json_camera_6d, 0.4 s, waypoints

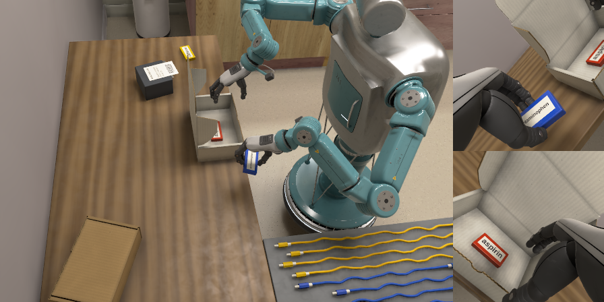R 10 -184 1461, -6 62 78, -98 12 -17, 82, tips 15 -2 124, 21 95 125, 4 95 125. L 74 28 1291, -22 59 78, 97 22 12, 37, tips 15 -19 124, 21 -71 125, 5 -71 126. Base. Camera 1940, 6 -62 -79
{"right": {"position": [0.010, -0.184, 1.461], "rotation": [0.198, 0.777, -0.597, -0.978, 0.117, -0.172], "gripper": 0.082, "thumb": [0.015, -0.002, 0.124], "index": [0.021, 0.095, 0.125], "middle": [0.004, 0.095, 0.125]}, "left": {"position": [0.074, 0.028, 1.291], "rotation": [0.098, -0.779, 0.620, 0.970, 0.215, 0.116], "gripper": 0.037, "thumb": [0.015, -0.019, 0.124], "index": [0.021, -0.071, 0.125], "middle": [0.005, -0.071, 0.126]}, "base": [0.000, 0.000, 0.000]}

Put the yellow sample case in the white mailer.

{"right": {"position": [0.009, -0.299, 1.548], "rotation": [0.264, 0.771, -0.579, -0.963, 0.176, -0.205], "gripper": 0.083, "thumb": [0.015, -0.002, 0.124], "index": [0.021, 0.095, 0.125], "middle": [0.004, 0.096, 0.125]}, "left": {"position": [0.074, 0.027, 1.291], "rotation": [0.096, -0.779, 0.620, 0.969, 0.217, 0.122], "gripper": 0.022, "thumb": [0.016, -0.031, 0.122], "index": [0.021, -0.063, 0.124], "middle": [0.005, -0.067, 0.125]}, "base": [0.000, 0.000, 0.000]}
